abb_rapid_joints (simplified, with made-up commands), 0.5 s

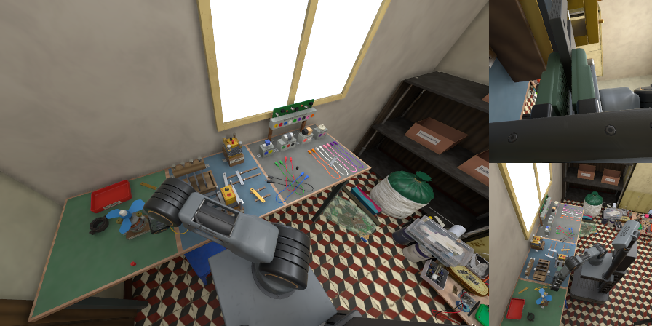R joints -46 67 87 -47 108 71, 393 158 102, 0 -100 0, 0 0 100, 7. Torso joints 517. Base. Camera 12 134 763, 61 -27 -75, -41 -91 0
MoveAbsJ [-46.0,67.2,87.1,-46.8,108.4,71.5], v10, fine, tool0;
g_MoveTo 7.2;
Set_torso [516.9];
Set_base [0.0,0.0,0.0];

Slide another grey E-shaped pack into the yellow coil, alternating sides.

MoveAbsJ [-45.2,68.0,87.5,-46.9,107.8,72.1], v20, fine, tool0;
g_MoveTo 4.5;
